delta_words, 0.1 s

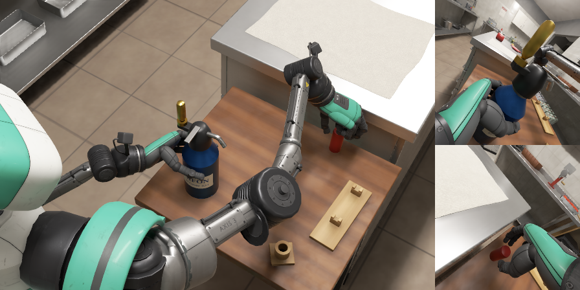R 282 1066 837, 0 100 0, 98 0 -18, 40, tips 15 20 124, 24 75 126, 7 75 125, -9 40 66, -22 39 59. L -30 1034 729, 90 31 -30, -32 0 -95, 68, tips 16 -7 124, 21 -88 125, 5 -90 125, -12 -91 121, -27 -90 109. Camera 1135, 0 80 60, 100 0 0

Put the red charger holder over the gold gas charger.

R down 10 tipaway 0 open 1t500499500i500500500m500500500r500500500l500500500 L down 1 tipnear 1 close 15t502452488i499526497m500515498r501508500l500503501
